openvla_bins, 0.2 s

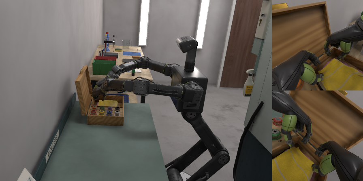R -268 32 1850, -14 96 24, -95 -6 -31, 33, tips 15 23 124, 23 70 125, 7 71 126, -10 41 66, -21 39 60. L -259 60 1759, 2 71 71, 95 21 -23, 32, tips 15 -23 125, 23 -70 125, 6 -71 125, -10 -40 66, -22 -40 59. Base. Camera 792, 7 -94 -35

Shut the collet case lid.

129 116 126 123 128 131 87 128 128 128 128 128 128 128 128 128 128 128 128 128 128 128 129 119 123 128 122 133 85 128 128 128 128 128 128 128 128 128 128 128 128 128 128 128 128 128 128
